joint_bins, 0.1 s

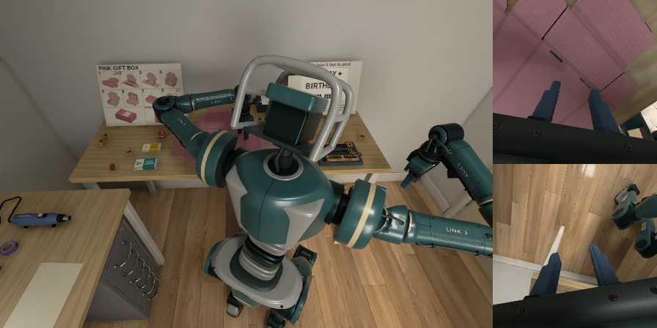R joints 121 82 -102 121 -76 104 -19, 341 -359 147, 1 1 -100, -86 50 0, 42. L joints 104 73 -98 121 -84 92 19, 372 311 76, 0 0 -100, -48 -88 0, 42. Torso joints 273. Base. Camera -391 -123 801, 60 33 -72, 47 -88 -1

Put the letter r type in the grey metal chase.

128 128 128 128 128 128 128 98 128 131 128 128 127 130 128 97 128 128 128 128
